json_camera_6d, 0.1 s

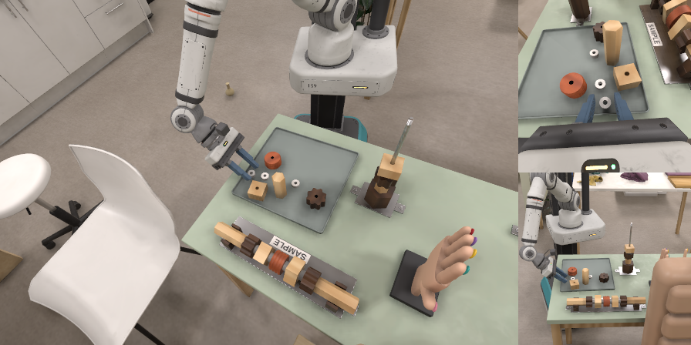R -25 -6 780, 72 62 31, -47 76 -44, 35. Camera 656, -14 -56 -82
{"arm": {"position": [-0.025, -0.006, 0.780], "rotation": [0.510, -0.167, -0.843, -0.475, 0.763, -0.439], "gripper": 0.035}}

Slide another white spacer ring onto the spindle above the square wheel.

{"arm": {"position": [-0.024, -0.003, 0.784], "rotation": [0.511, -0.167, -0.843, -0.476, 0.762, -0.439], "gripper": 0.035}}
